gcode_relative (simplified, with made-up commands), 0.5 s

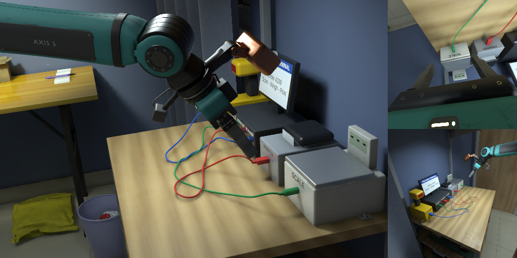R 768 -286 994, 53 -2 -85, 3 100 0, 90. Camera 500 -1044 1338, 22 90 -37, 96 -27 -9

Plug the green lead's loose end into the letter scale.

M2
